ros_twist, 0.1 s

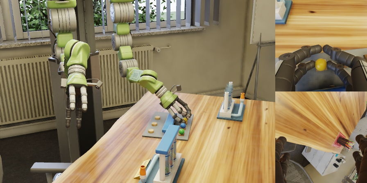R 556 -525 236, 50 -50 -71, 66 -30 68, 126, tips 18 -74 147, 18 74 147, -18 74 147, -18 -74 147. L 601 67 42, 71 24 -66, 33 -95 0, 0, tips 18 10 143, 18 -6 142, -18 -18 146, -18 18 146. Base. Camera 1360 -1113 652, -63 70 -33, 75 66 -3

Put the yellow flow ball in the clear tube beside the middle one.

right_twist: {linear: {x: 0.000, y: 0.000, z: 0.000}, angular: {x: 0.00, y: 0.00, z: 0.00}}
right_gripper: {position: 0.126}
right_thumb: {thumb_x: 0.000, thumb_y: 0.000, thumb_z: 0.000}
right_index: {index_x: 0.000, index_y: 0.000, index_z: 0.000}
right_middle: {middle_x: 0.000, middle_y: 0.000, middle_z: 0.000}
right_ring: {ring_x: 0.000, ring_y: 0.000, ring_z: 0.000}
left_twist: {linear: {x: 0.001, y: 0.000, z: 0.051}, angular: {x: 0.00, y: 0.00, z: 0.00}}
left_gripper: {position: 0.015}
left_thumb: {thumb_x: 0.000, thumb_y: 0.036, thumb_z: 0.016}
left_index: {index_x: 0.000, index_y: -0.053, index_z: 0.020}
left_middle: {middle_x: 0.000, middle_y: -0.050, middle_z: 0.025}
left_ring: {ring_x: 0.000, ring_y: 0.051, ring_z: 0.021}
cmd_vel: {linear: {x: 0.000, y: 0.000}, angular: {z: 0.00}}
